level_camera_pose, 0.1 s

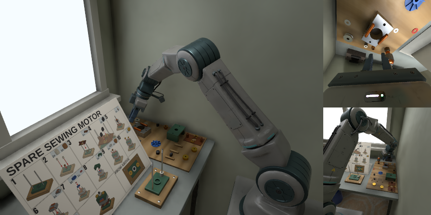R -132 535 861, -42 90 -6, 13 -1 -99, 24. Base. Camera 626, 1 48 87, 100 -1 0
R467634465458590494513499401024 B500500500

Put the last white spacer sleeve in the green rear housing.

R463639473459591505487500401024
